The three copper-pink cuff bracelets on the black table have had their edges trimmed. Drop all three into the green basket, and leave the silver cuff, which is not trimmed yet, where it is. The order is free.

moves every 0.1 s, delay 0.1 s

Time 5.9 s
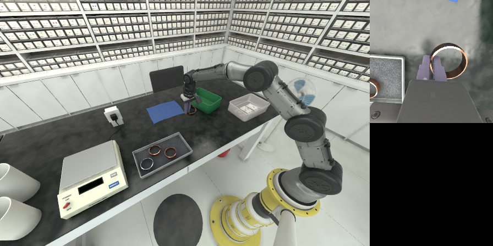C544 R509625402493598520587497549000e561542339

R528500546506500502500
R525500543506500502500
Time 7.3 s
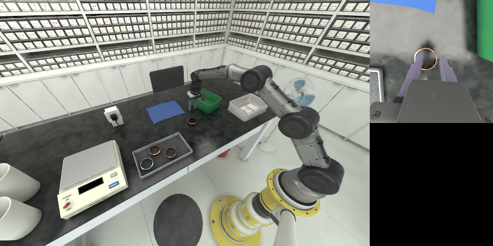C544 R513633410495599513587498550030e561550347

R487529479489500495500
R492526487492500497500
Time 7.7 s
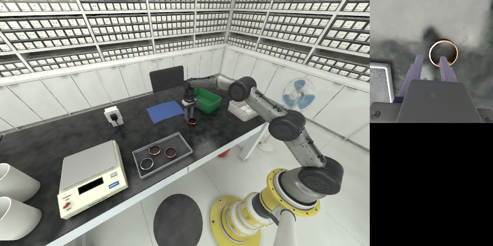C544 R509644403500600501587500550030e555561350

hold
hold
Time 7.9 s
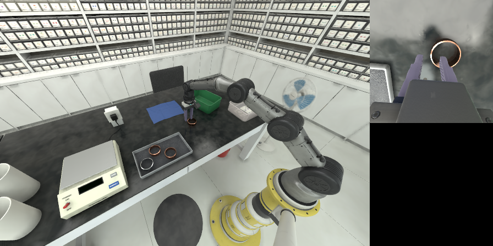C544 R509645403500600500587500550030e555561350

R500511501
R500522501
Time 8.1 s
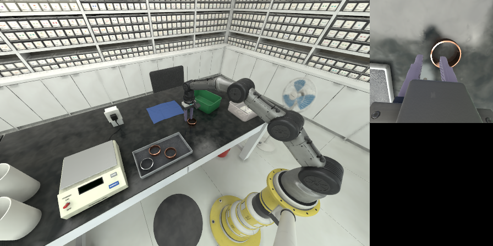C544 R509647403499600500587500550030e555562351

R500524500
R500518500500500500470
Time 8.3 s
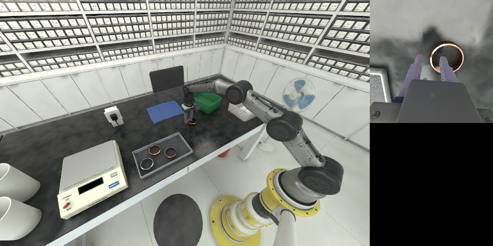C544 R509653403500600500587500550030e554565352

R500511500
R500505500
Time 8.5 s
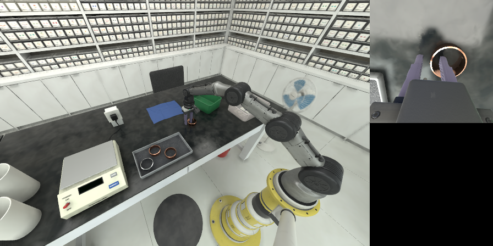C544 R509655403500600500587500550015e554566352

hold
hold
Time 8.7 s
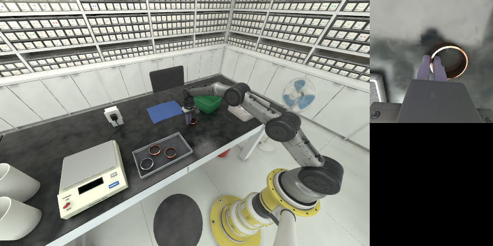C544 R509656403500600500587500550006e554566352

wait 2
R500489500
R500476500
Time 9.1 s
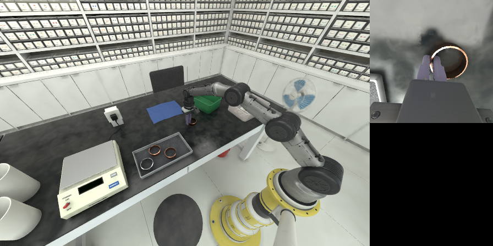C544 R509655403500600500587500550006e554565352

R501464504502501501500
R504458508504500501500
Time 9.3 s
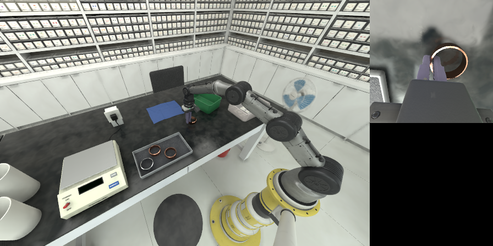C544 R509649403499600500587500550006e555561351

R510457517506500502500
R516461526508500503500
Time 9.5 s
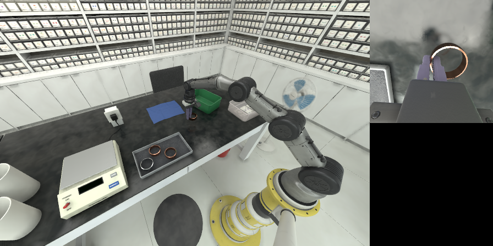C544 R510639406498600504587500549006e558556349

R521469535509500503500
R524477541509500503500
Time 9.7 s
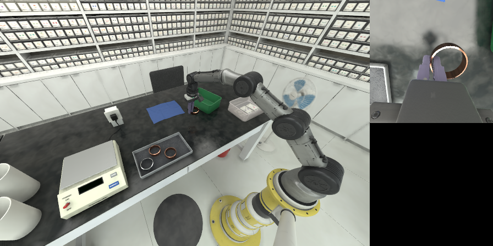C544 R515631412496599511587498549006e562552350

R527486543509500503500
R528492545510500504500
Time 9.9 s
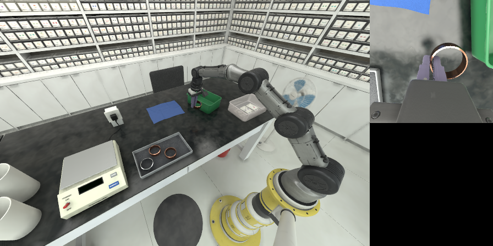C544 R520626422493598517587497549006e567551353

R528497545510500504500
R527499545509500503500
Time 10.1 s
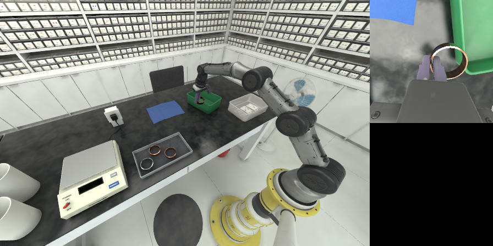C544 R527625432490596525587496549006e571551355

R528501545509500503500
R528500545509500503500
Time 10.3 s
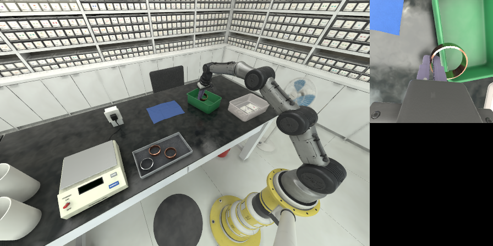C544 R533625442488594531587495549006e575554359

R525500541509500503500
R522501536508500503500
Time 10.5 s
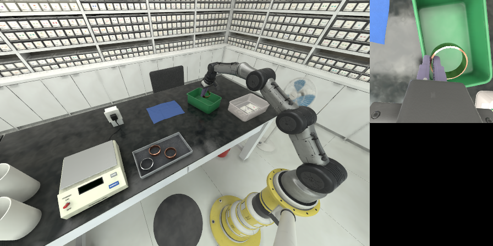C544 R539625451486592537587494548006e578557363

R516504526
R510507516
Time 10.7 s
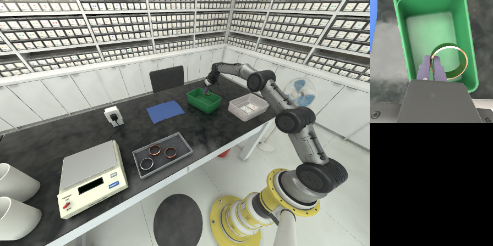C544 R544626459484589542587493548006e580561366

R505505508501501500500
hold
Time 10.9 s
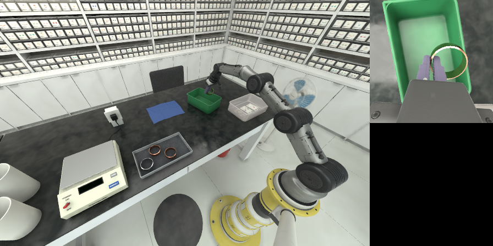C544 R546627461484589542587493548006e581563367

hold
hold
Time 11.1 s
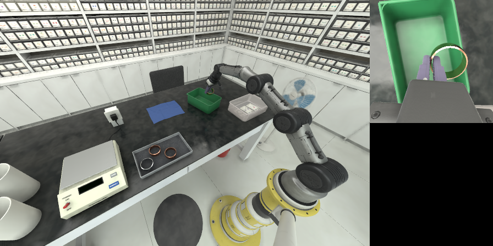C544 R546627462484589543588493547006e581562367

R499513499
R499527499
